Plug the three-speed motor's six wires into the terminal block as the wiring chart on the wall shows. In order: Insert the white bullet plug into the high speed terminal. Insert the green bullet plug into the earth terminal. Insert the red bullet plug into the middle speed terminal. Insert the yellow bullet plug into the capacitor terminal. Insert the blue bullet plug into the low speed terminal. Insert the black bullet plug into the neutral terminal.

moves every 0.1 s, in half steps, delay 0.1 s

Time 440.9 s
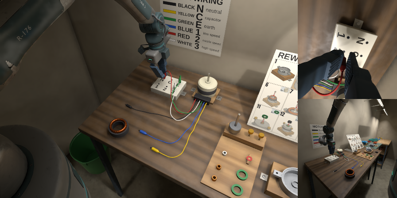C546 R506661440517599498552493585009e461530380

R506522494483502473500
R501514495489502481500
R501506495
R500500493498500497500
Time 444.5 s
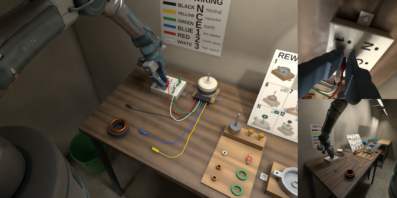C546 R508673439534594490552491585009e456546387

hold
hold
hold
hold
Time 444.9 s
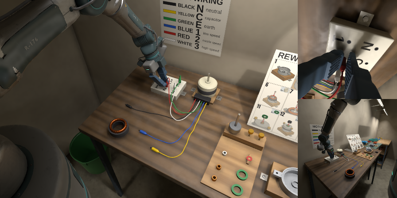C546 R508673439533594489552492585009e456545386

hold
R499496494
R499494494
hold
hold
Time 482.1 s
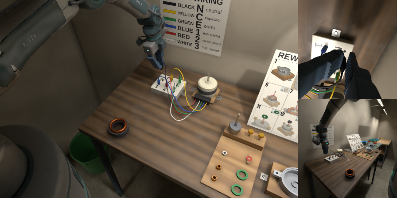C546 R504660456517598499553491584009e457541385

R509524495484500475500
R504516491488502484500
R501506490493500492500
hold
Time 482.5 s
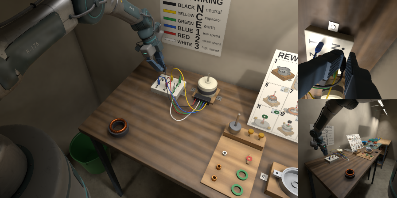C546 R506665456533594489552492585009e452553389

R500498496
hold
hold
hold
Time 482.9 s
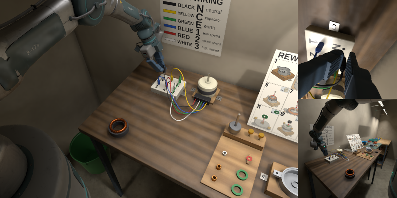C546 R505665456533594488552492585009e452554390

hold
R500496493
hold
R500496493
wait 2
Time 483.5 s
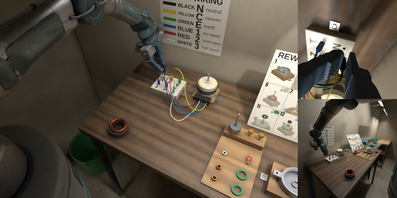C546 R506665456533594488552492585009e452553390

R500498496
R500502496
R500506496503500501500
R498508497504500500500
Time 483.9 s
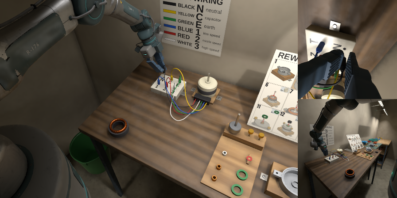C546 R506666455533594489552492585009e452553390

R498508497505502501500
R499508498
R501510497503500501500
R501510497
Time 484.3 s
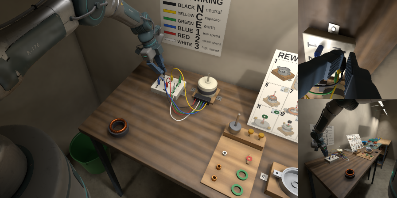C546 R505668456532594491552490585009e452554389

R500508496
R500506496
R500506496
R501508497
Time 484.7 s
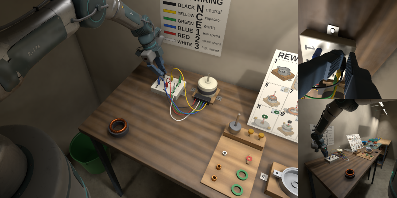C546 R506671455533594491552490585009e452555389

R498508497
R498510497
R497514495
R499516494
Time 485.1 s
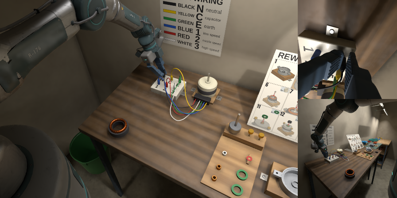C546 R506672456533594491552490585009e452558390

R498518492
R497522490
R497526490
R496528489
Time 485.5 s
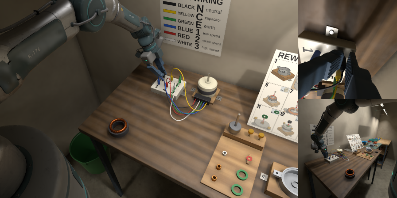C546 R506672456534594492552489585009e452558390

R496530489
R495530487
R495534487
R494538485
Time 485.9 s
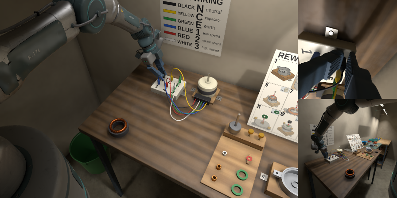C546 R505673456534594492552488585009e452559390

R501498497500500500500
R500498496
hold
R500498496500500500500
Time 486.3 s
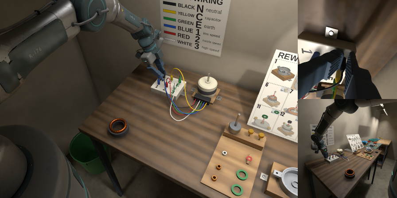C546 R505673456534594492552489585009e452558390

hold
hold
R499496494
R499494494
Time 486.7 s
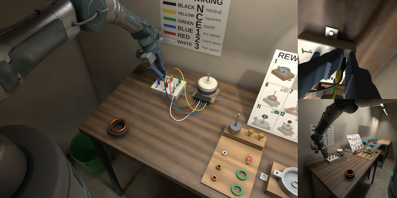C546 R505673456533594492552489585009e452558390

R499492494
R499492494498502501500
hold
hold
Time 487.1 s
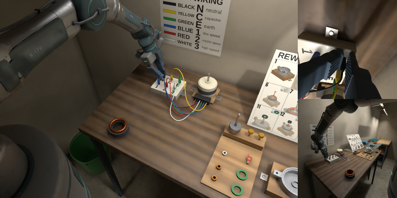C546 R505673456533594491552490585009e452557390

R500494496500500500510
R500496496500500500506
hold
hold
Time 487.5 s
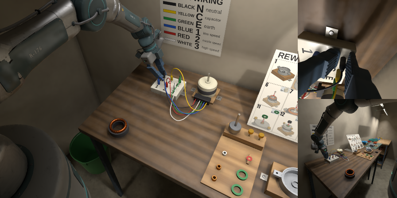C546 R506673456533594491552490585015e452558390

R500496496
hold
R498486497
R496474500
R491450505498500501500
R491430508497500502540
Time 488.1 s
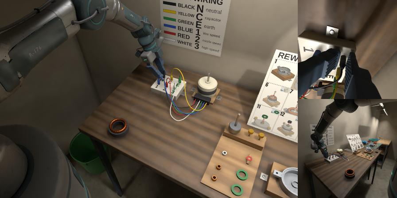C546 R505671456533594491552490585015e452556390

R494412510495500503540
R500404512493500504540
R505414509490500503540
R509430504490500503540
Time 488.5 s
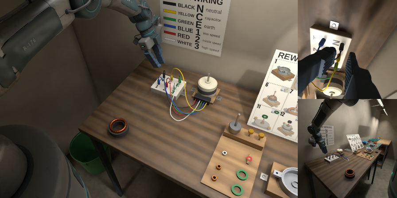C546 R504655459531594488552494585034e451548389

R507454500493500504534
R503470498497500502500
R500486496
R500492496
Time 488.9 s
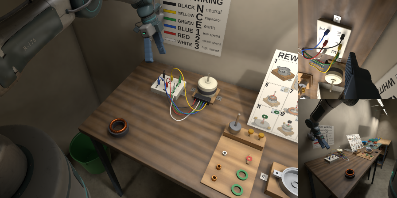C546 R505644460529594483552499585090e451548389

hold
hold
hold
hold
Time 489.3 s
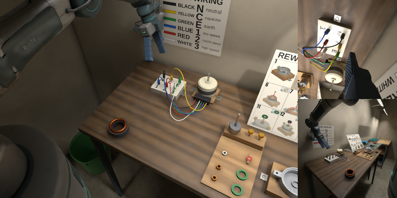C546 R505644460529594483552499585090e451548389

hold
hold
hold
hold
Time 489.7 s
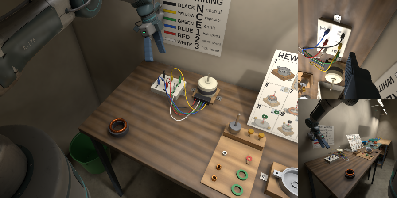C546 R506644460529594483552499585090e451548389

done
